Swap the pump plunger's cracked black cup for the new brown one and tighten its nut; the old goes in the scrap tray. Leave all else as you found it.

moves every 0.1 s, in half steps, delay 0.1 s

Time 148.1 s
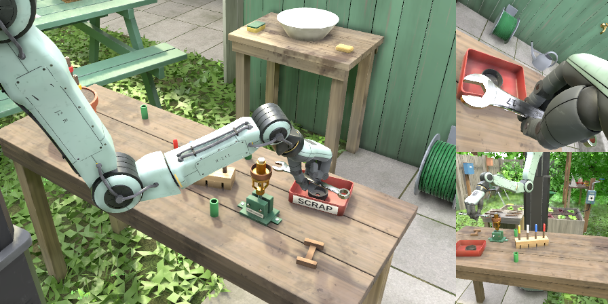C534 R550691490506600496588496548000t521554647i531565650m508561649r486552567e443652447

R504542459500566500500
R504546459499564498500t500510496
R501550462499564498500
R502554463499562498500
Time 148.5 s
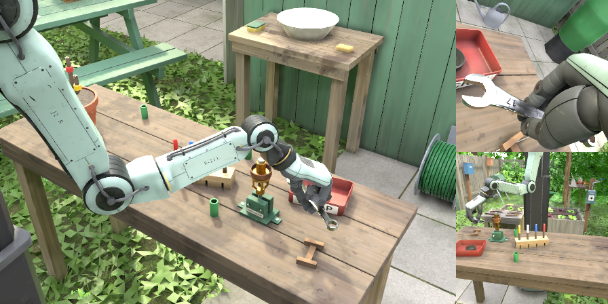C534 R551700482504600495600496506000t521554647i531565650m508561649r486552567e439653447

R505558464499562498500
R506564461500562500500
R504562465498556501500
R502546473497542500500i498494498
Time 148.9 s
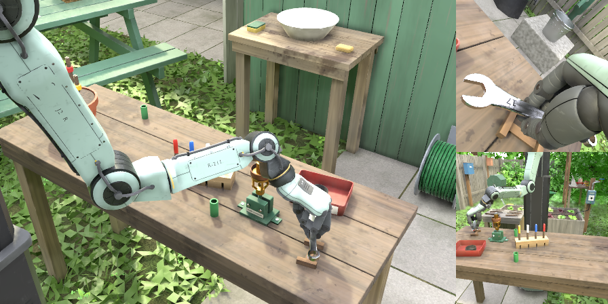C534 R552714473501600494592497460000t521554647i531565650m508561649r486552567e442652450

R500528483499528498500
R500512493
hold
R500498500498500501500
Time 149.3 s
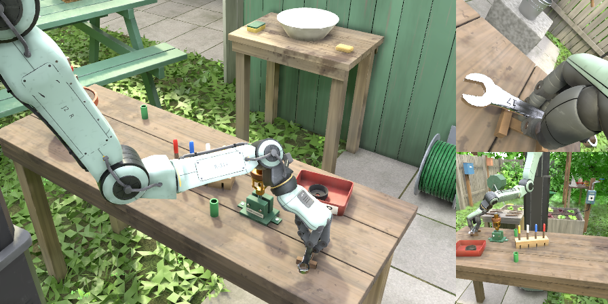C534 R552719470501600493583496445000t521554647i531566650m508561649r486552567e446650452

hold
hold
R502510499500498500500
R503518498498496501500
